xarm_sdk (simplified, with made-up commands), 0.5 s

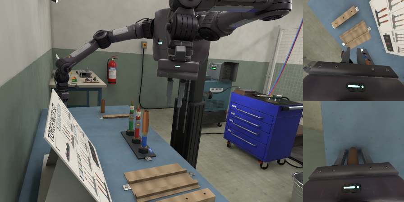R 521 -483 16, 0 0 -100, -1 100 0, 48. L 449 399 286, 0 0 -100, 63 -78 0, 20. Base. Camera 867 796 434, -62 -74 -25, -78 62 8
right.set_servo_cartesian([521.2, -483.5, 15.7, -179.7, -0.2, -179.5])
right.set_gripper_position(373)
left.set_servo_cartesian([449.2, 399.3, 286.2, 179.8, 0.1, 38.8])
left.set_gripper_position(152)
base.move(0.0, 0.0, 0.0)

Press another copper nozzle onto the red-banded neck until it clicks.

right.set_servo_cartesian([520.8, -483.6, 15.3, -180.0, 0.0, -179.5])
right.set_gripper_position(0)
left.set_servo_cartesian([449.0, 399.4, 286.2, 179.8, 0.1, 38.8])
base.move(-0.1, 0.1, 0.0)
